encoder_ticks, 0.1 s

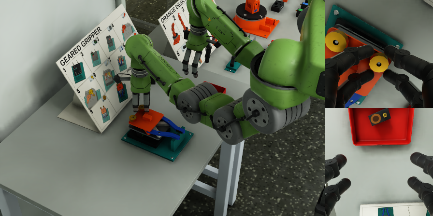R joints 13 -7 64 59 112 157 9, 502 -296 991, 0 0 -100, 0 100 0, 80, tips 18 -48 147, 18 48 147, -18 48 147, -18 -48 147. L joints -26 38 20 41 137 123 -79, 595 -57 940, 0 0 -100, 46 -89 0, 12, tips 19 14 147, 18 -14 146, -18 -14 146, -18 14 147. Torso joints 783. Base. Camera -109 1068 2130, 36 -65 -67, -88 -48 0
2197,1969,2776,2722,3321,3837,2149,80,18,-48,147,18,48,147,-18,48,147,-18,-48,147,1750,2479,2277,2520,3610,3452,1148,12,19,14,147,18,-14,146,-18,-14,146,-18,14,147,783,0,0,2048

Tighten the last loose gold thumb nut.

2197,1969,2776,2722,3321,3837,2149,80,18,-48,147,18,48,147,-18,48,147,-18,-48,147,1749,2491,2245,2549,3602,3465,1465,12,19,14,147,18,-14,147,-18,-14,147,-18,14,147,783,0,0,2048
